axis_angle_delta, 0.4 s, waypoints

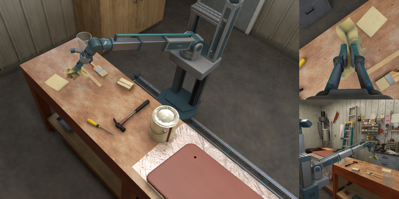R 938 -306 1132, 49 -32 -81, -56 -83 0, 7. Base. Camera 1581 803 2383, -50 -37 -78, -68 72 9

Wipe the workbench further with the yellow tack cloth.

position: 0.8 -11.7 -2.1; rotation: -0.05 -0.10 -0.99 7.1; gripper: 0.5
base: 0.0 0.0 0.0
